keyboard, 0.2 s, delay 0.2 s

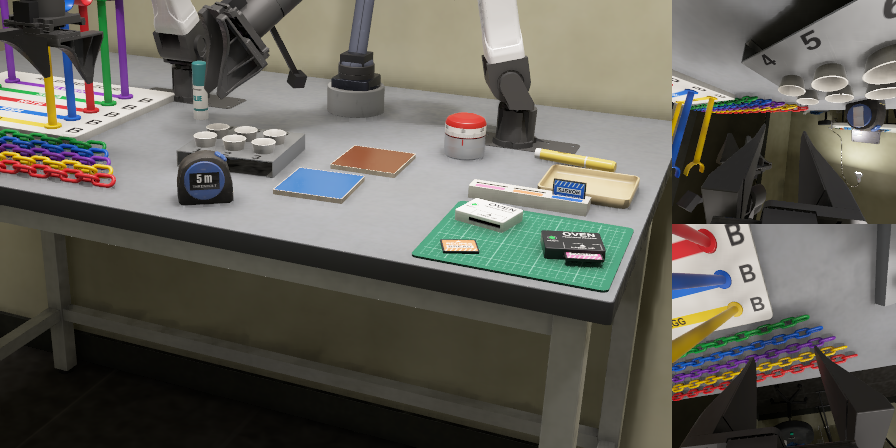R -393 363 1465, -2 100 -5, 91 0 -41, 75. L -171 385 1471, -70 58 -42, 48 -6 -87, 46. Camera 483, 1 38 93, 100 -2 0

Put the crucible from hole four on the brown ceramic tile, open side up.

L> a2 f10 w2 i2 e1
